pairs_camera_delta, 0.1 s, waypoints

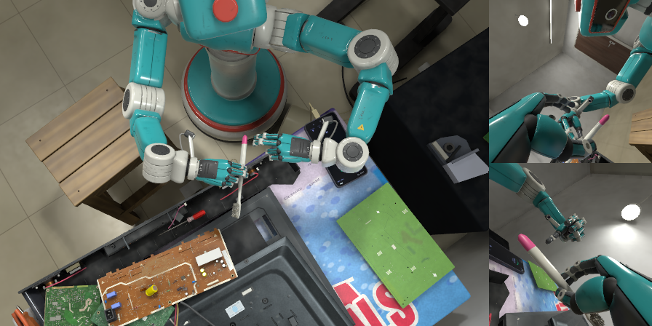R -7 19 936, 70 21 68, 70 -3 -71, 8, tips 9 21 82, 16 39 83, 4 40 83, -6 28 39, -14 27 35. L 43 -36 909, -71 3 71, 70 22 68, 45, tips 10 -3 82, 16 -58 83, 4 -58 83, -7 -26 44, -14 -26 39. Camera 1061, 0 -18 -98

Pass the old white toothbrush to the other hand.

R: position x=+1 y=+0 z=+1 rotation rx=+0.1 ry=-0.1 rz=+0.2 grip=-8 thumb thumb_x=+2 thumb_y=+8 thumb_z=-3 index index_x=-1 index_y=-3 index_z=-1 middle middle_x=+0 middle_y=-5 middle_z=-1 ring ring_x=+0 ring_y=-1 ring_z=+1 little little_x=+0 little_y=+0 little_z=+0 | L: position x=+0 y=+1 z=+0 grip=-1 thumb thumb_x=+0 thumb_y=+0 thumb_z=+0 index index_x=+0 index_y=+0 index_z=+0 middle middle_x=+0 middle_y=+0 middle_z=+0 ring ring_x=+0 ring_y=+0 ring_z=+1 little little_x=+1 little_y=+0 little_z=+0
